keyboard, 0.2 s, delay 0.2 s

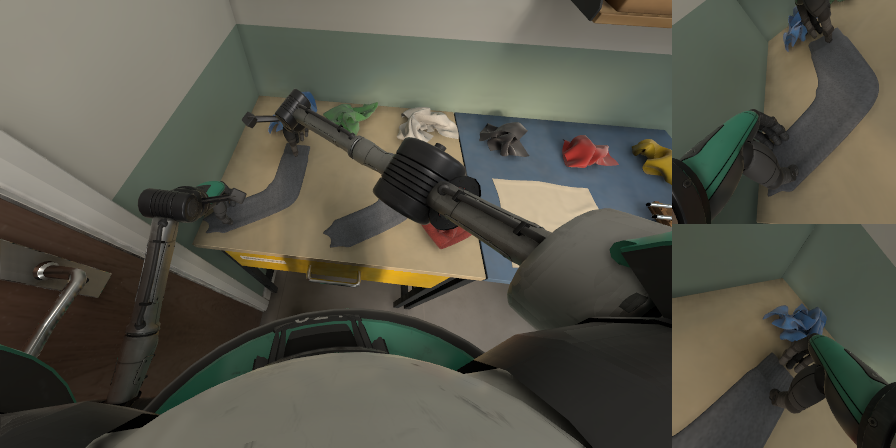R -125 510 548, 0 100 0, -19 0 98, 41, tips 15 19 124, 21 75 125, 4 75 125, -13 76 122, -28 77 109. L -276 514 307, 1 100 0, 19 0 -98, 41, tips 15 -19 124, 21 -75 125, 4 -75 125, -13 -75 122, -28 -77 109. Base. Head -8 57. Camera 1320, 1 88 47, 100 -1 0

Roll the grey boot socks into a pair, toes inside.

R> f5 L> f5
